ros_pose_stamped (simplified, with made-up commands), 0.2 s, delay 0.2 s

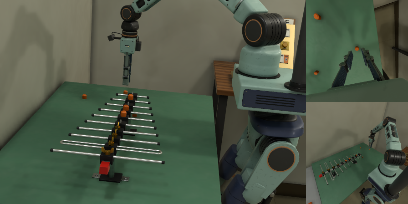R 515 -370 71, 1 -1 -100, -1 -100 1, 34. Base. Camera 274 1578 658, 6 -94 -33, -99 -9 8
pose: {position: {x: 0.5146, y: -0.3701, z: 0.0706}, orientation: {x: 1.000, y: -0.007, z: 0.003, w: 0.003}}
gripper: {position: 0.0340}
base: {forward: 0.0000, left: 0.0000, turn_left: 0.000}

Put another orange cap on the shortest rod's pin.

pose: {position: {x: 0.5148, y: -0.3695, z: 0.0258}, orientation: {x: 1.000, y: -0.008, z: 0.002, w: 0.003}}
